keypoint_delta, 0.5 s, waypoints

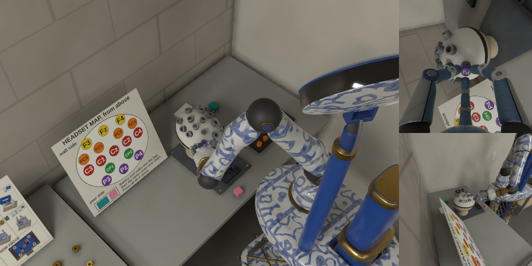R 11 1393 1020, -4 50 86, -66 64 -40, 20, tips 0 -17 146, 15 9 145, -16 9 146. Base. Camera 2331, -1 79 61, 100 1 0

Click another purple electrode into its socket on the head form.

R568453526522544474506540465t500496501i503502501m499501501 B500500500
